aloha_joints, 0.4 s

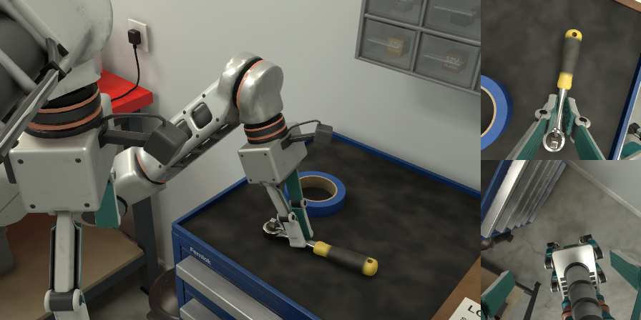R joints 122 5 -92 91 -94 111 -131, 417 41 219, 0 0 -100, 0 -100 0, 144. L joints 48 18 -7 89 152 151 99, 670 315 27, 31 -21 -93, -55 -83 0, 14. Torso joints 312. Camera 544 -337 603, 4 83 -55, 100 -4 0
[0.844, 0.317, -0.129, 1.549, 2.656, 2.632, 1.721, 0.10, 2.133, 0.095, -1.598, 1.585, -1.647, 1.937, -2.283, 1.00, 0.312]

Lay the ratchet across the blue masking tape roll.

[0.952, 0.392, -0.152, 1.493, 2.644, 2.718, 1.701, 0.00, 2.133, 0.094, -1.598, 1.585, -1.647, 1.937, -2.283, 1.00, 0.312]
